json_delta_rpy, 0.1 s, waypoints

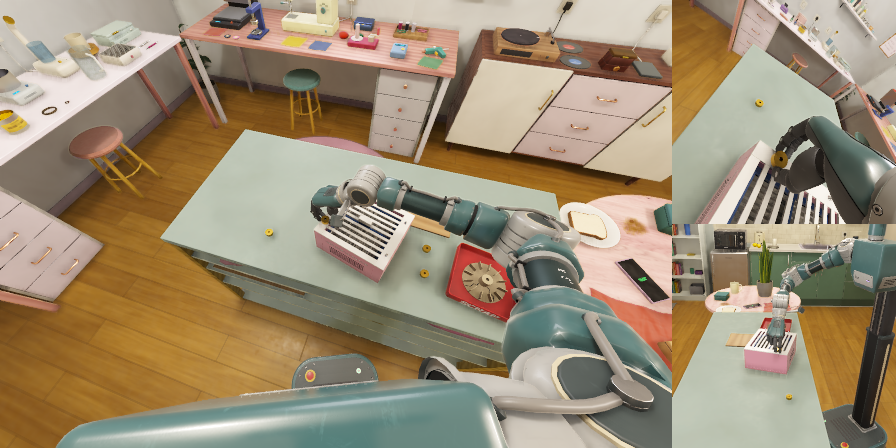R 520 -12 132, 0 1 -100, 58 81 1, 18, tips 15 30 124, 24 63 125, 6 62 124, -10 42 57, -22 42 51. Base. Head -5 58. Camera 122 -11 738, 53 -4 -85, -9 -100 0

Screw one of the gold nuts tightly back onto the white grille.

{"arm": {"position": {"x": 2.3, "y": 2.1, "z": -0.2}, "rotation": {"roll": -0.1, "pitch": -0.1, "yaw": -13.1}, "grip": 0.04, "thumb": {"thumb_x": 2.4, "thumb_y": 11.8, "thumb_z": -3.1}, "index": {"index_x": -0.9, "index_y": -4.8, "index_z": -1.5}, "middle": {"middle_x": 0.4, "middle_y": -2.5, "middle_z": -0.9}, "ring": {"ring_x": 0.0, "ring_y": 0.6, "ring_z": -0.6}, "little": {"little_x": 0.3, "little_y": 0.0, "little_z": -0.1}}, "head": {"pan": 0.1, "tilt": -0.2}}
